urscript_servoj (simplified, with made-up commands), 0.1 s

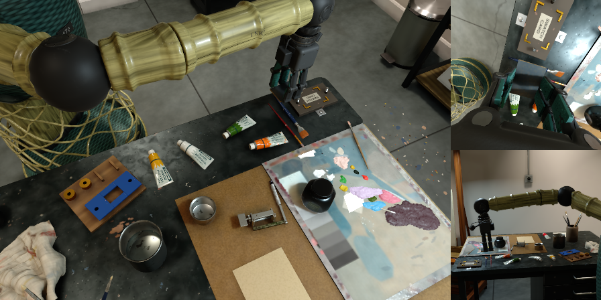R joints 105 14 76 74 -72 -90 7, 837 64 804, -6 -6 -100, 78 -62 -1, 49. Torso joints 396. Base. Camera 930 -573 1430, -21 52 -83, 92 39 1
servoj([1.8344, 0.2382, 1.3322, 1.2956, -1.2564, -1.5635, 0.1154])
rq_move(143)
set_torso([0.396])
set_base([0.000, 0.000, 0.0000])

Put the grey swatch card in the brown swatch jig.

servoj([1.8098, 0.1375, 1.3333, 1.1328, -1.2552, -1.5667, 0.0929])
rq_move(151)
set_base([0.000, 0.000, 0.0004])
